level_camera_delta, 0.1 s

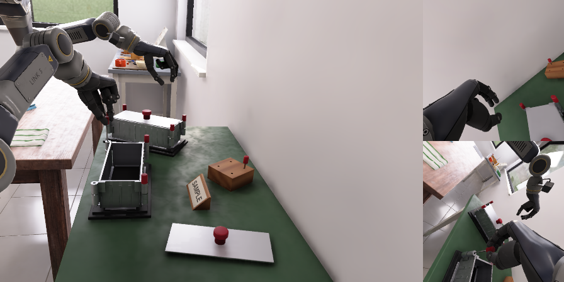R -248 280 780, 34 93 11, 3 -13 99, 5, tips 15 35 124, 24 55 125, 6 55 125, -10 43 56, -22 42 51. L -127 222 1031, 39 92 3, -92 39 -8, 20, tips 15 -29 125, 24 -64 126, 7 -64 126, -10 -40 66, -21 -39 60. Base. Camera 426, 3 38 92, 100 -8 0

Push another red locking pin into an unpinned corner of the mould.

R500512500500500500495t500513496i499495498m500492496r500500499l501499500 L500500500500500500499t500500500i500500500m500500500r500500500l500500500 B500500500
